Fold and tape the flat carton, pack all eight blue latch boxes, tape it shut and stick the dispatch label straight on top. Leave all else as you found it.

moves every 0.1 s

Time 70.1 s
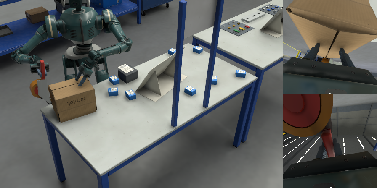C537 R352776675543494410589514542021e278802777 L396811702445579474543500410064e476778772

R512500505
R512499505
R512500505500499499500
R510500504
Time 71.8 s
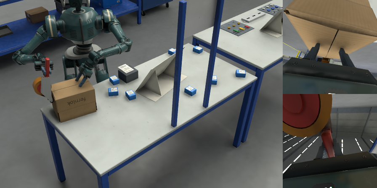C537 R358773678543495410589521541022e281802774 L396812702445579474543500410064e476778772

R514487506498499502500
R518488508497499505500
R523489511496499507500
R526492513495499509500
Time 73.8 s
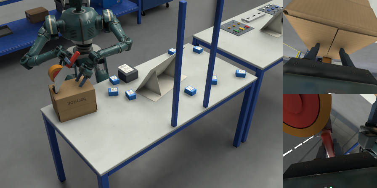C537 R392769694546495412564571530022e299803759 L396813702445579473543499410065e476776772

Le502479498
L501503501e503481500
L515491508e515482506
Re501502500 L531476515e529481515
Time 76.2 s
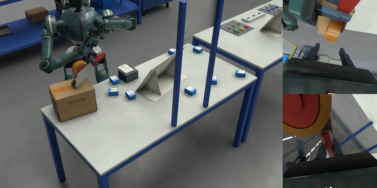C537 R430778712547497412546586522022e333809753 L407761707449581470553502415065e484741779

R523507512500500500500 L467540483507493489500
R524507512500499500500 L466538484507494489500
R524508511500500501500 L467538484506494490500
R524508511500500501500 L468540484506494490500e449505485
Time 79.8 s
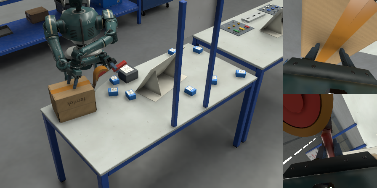C537 R461803727548498413532594515021e360814763 L386813697474594477565499424065e451758764

R497504496 L502464500e498480502
L501447500e497475503
L502446503500501501500e499475504
L507450505499502503500e510476506
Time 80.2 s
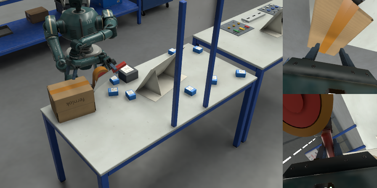C537 R460803727548498412531594515021e359814762 L386793697473593477564500423065e450749766

L514454506497502504500
L522457510495503506500
R499498500500500500500 L527460513494505509500
R494488497503501494500 L532463515494506511500
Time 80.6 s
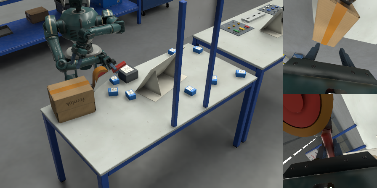C537 R460803726548498412532593516021e359814762 L396775702462588472560501420065e465742770

R489477494506501488500 L534465517493507511500
R485473493507500485500 L534465517493507511500e547501522
R482473492507500484500 L534465517493507511500e542500524
R479475490507500484500 L535464517493507511500e538504524
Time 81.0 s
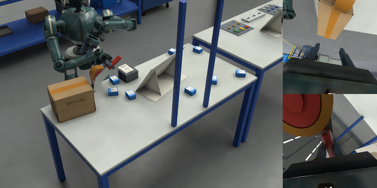C537 R453792723547497412554580526021e355815762 L411760709445577468551501414065e485742779

R477476489507500484500e484502496 L535466518494506510500
R475478488507500484500e483502496 L536472520495505508500
R475480488507500484500e483503498 L535480522496505506500
R474483487507500484500e483505500 L536491525498504502500
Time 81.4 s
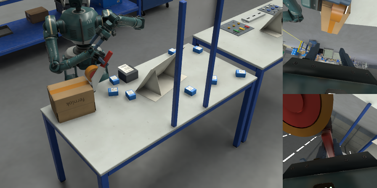C537 R442783718546496412572561535021e348816761 L427749718435568467545500411065e499745789

R475485487507500485500e484505501 L538501527501503498500
R485489493505500489500e493504502 L539512530503501495500
R499492500503501493500e504501502 L539518532504500492500
R511493506e514498502 L540522533505500491500
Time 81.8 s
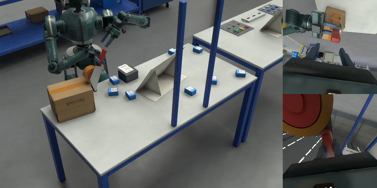C537 R438779716545495411580546538021e345818762 L443754730440575471544499410065e509748801

R517491508e519496501 L540521533505501491500
R518482509e523491498 L541522533505501491500
R516470508e525485495 L540521533505500491500
R509458505e523480491 L540521533505500491500
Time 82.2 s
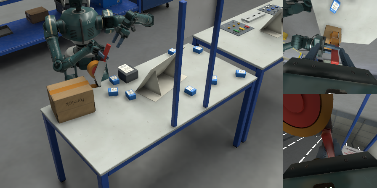C537 R445770719545495411580546538021e355814761 L461763744450583476543500410065e517751815

R502451501e519476488 L540521533505500491500
R498448499e518473487 L540521533505500491500
R498451499499500500500e516473489 L537518531504500491500
R498468500e510482493 L524511520503500494500
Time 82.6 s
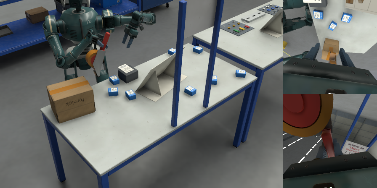C537 R444749719545495411580546538021e363803756 L477771757461590481543500410065e521755829

Re503493497 L508504507
hold
R500500500
hold
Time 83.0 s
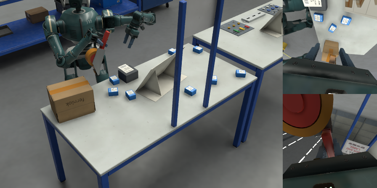C537 R444749719545495411580546538021e364802756 L478772758462591482543500410065e521756831

hold
hold
R501499501
hold
hold
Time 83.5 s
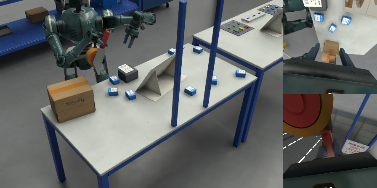C537 R444749719545495411580546538021e364802756 L478772758462591482543500410065e521756831

hold
R482495491506498506500 L485518489498505506515
R463492481513496512500 L470536477496509513500
R449494474517495516500 L463545472495511515500
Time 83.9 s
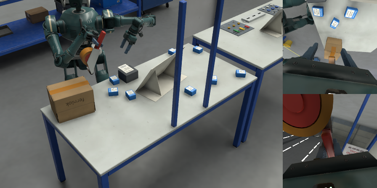C537 R435747714548511413574548547021e361800753 L470781752450585483535502406079e521758829

R445500473518494517500e472481480 L464544473495511516500
R442503473519494518500 L464544473495511516500
R440504473519494519500 L464543473495510516500
R439505473520494520500 L465543473495510516500
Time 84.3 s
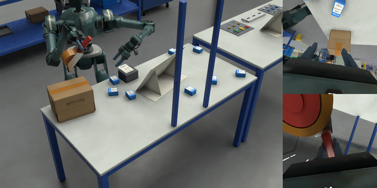C537 R410749703548548426556548568021e349791745 L455800741430570488519502402080e519767819

R438506474520493520500e460465482 L467541475495510515500e488526471
R439508475520493519500e446459484 L479526484496506509500
R438510475520494519500e440456490 L492509494
R440516478519494519500e444458497 L499500500499500501500
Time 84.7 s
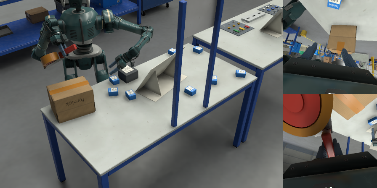C537 R384753692537578450536538586021e329775740 L447809735422562491512500401080e516774811

R443524479518495518500e451466503
R448535480517496516500e457474507
R452542482516496515500e465480508 Le500500500
R456548484514496514500e473485508 Le500500500
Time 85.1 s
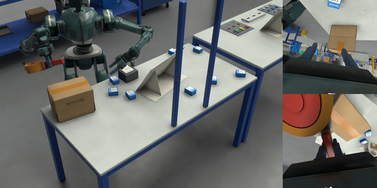C537 R362769684522594474523521595021e310764742 L447809735422561491512500401080e516774811

R460551485512496513500e485494505
R462554486512497512500e494505502
R465555487511497512500
R465556488510497512500
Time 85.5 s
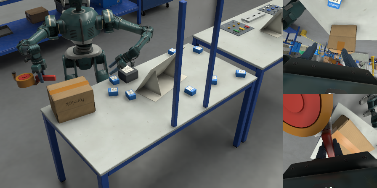C537 R346793678508599492515507599021e306765744 L447809735422561491512500401080e516774811

R468552489509497511500
R481532493506498508500
R494511498
hold
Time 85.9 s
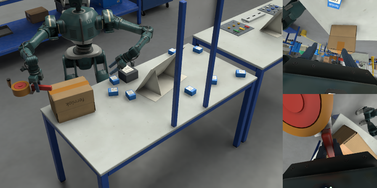C537 R339805676501600500512500599021e309769743 L447809735422561491512500401080e516774811

hold
L500500500
hold
R501498499
hold
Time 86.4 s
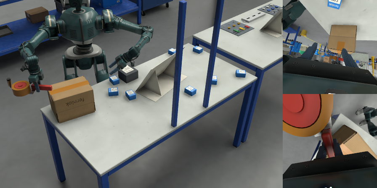C537 R339805676501600500512500599021e309769743 L447809735422561491512500401080e516774811

R500498499500500502500
hold
hold
hold
B500499503
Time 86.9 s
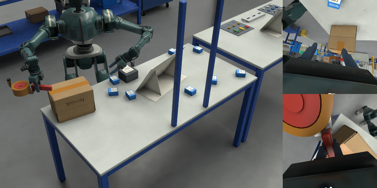C537 R339805675500600500512500599021e309768743 L447809735422561491512500401080e516774811

B500496511
B500491522
B501486534
B501482545
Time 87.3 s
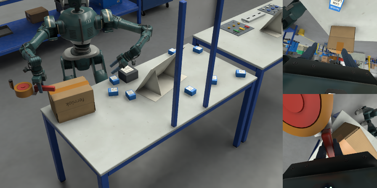C537 R346804672500600500506500600021e312768737 L450809738422561486518500402080e514774818

B501478554
B501475562
B502472569
B503470575
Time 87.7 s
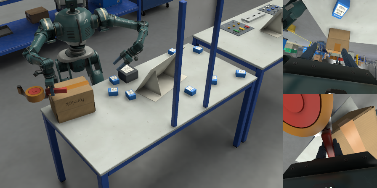C537 R367804664500600500488500599021e322768723 L458809748426561472535500406080e506774838

B503468578
B503468580
B502469579
B502469577
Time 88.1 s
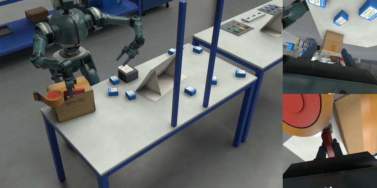C537 R396805660500600500465500594021e339768706 L465809762435561456556500417080e491774861

B502470573
B502473567
B502476560
B502479552
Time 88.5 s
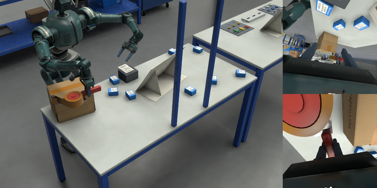C537 R421805662500600500447500585021e356768695 L468809776445561443571500430080e474774878

B501483542
B500488531
B500492520
R500498501
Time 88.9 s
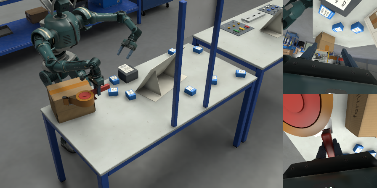C537 R433804664500600500439500579021e365768691 L469809783451561438578500437080e464774885

hold
hold
hold
hold
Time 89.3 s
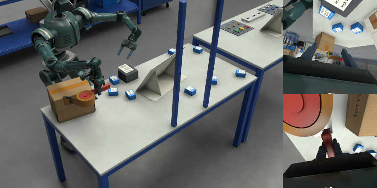C537 R434805664500600500439500579021e365768691 L469809783451561438578500437080e464774885

hold
R502523501
R503547502
R504560502
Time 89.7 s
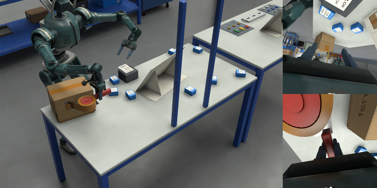C537 R435818665500600500439500579021e365773692 L469809783451561438578500437080e464774885

R504557501
R504556502
R503552502
R502533501
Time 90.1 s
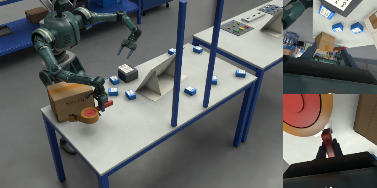C537 R436841666500600501439500579021e366784695 L469809783451561438578500438080e464774885

R500510500
R500498500499499501500
hold
R500498500499500501500
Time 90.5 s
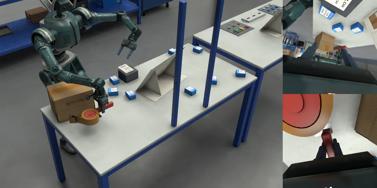C537 R437842666500600500438500579021e367785695 L469809783451561438578500438080e464774885

hold
hold
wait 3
R499498500
hold
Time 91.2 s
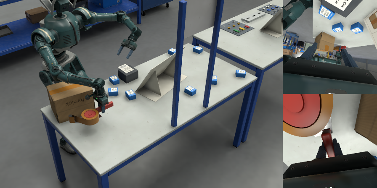C537 R436842666500600500439500579021e367785695 L469809783451561438578500438080e464774885

R499499500
hold
hold
R500517499
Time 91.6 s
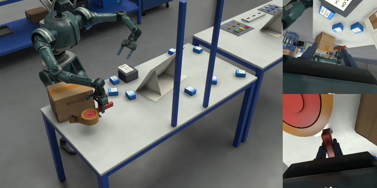C537 R436843666500600500439500579021e366785695 L469809783451561438578500438080e464774885

R500536499
R499540500
R499530500498500501500
R499521500
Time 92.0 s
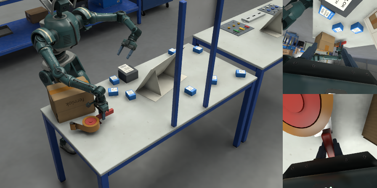C537 R436858666500600500438500579021e369791699 L469809783451561438578500438080e464774885

R500516500499500500533
R500509499
hold
hold
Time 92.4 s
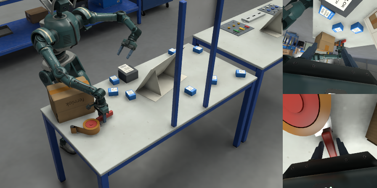C537 R436861666500600500439500579046e370792700 L469809783451561438578500438080e464774885

hold
hold
hold
hold
R500482501e494491492 L500499500
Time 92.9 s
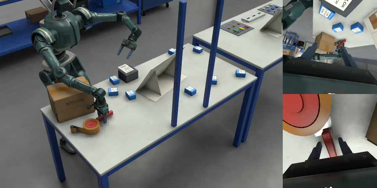C537 R436861666500600500439500579054e370792700 L469809783451561438578500438080e464774885

R500464501501500500500
R498452501502500499500
R496450504503499498525
R494446506503499496500
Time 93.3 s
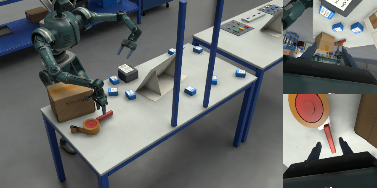C537 R435841667502600502438500578062e365786694 L469809783451561438578500437080e464774885

R492443508504499496500
R491442509506498495500
R490441510507498494500e482481488
R488440511507498494500e481479489
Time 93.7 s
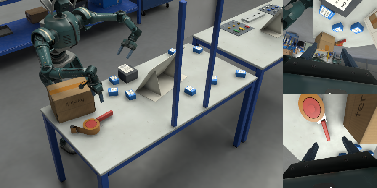C537 R431816671510599510436499577079e356779689 L469809783451561438578500437080e464774885

R486441513508497493500e483483491 L500499500
R483446517510497491500e479490492
R479453520512496489500e471494492
R474465524515495486500e462504493
